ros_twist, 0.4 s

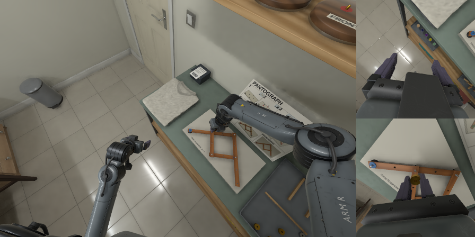R 551 -136 102, 0 1 -100, 39 -92 -1, 26. L 369 261 157, 47 2 -88, 1 -100 -2, 94. Base. Camera 220 14 860, 42 10 -90, 23 -97 0

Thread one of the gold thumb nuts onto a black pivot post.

right_twist: {linear: {x: 0.001, y: 0.001, z: -0.001}, angular: {x: 0.00, y: -0.01, z: 0.78}}
right_gripper: {position: 0.000}
left_twist: {linear: {x: 0.000, y: 0.000, z: 0.000}, angular: {x: 0.00, y: 0.00, z: 0.00}}
left_gripper: {position: 0.094}
cmd_vel: {linear: {x: 0.000, y: 0.000}, angular: {z: 0.000}}
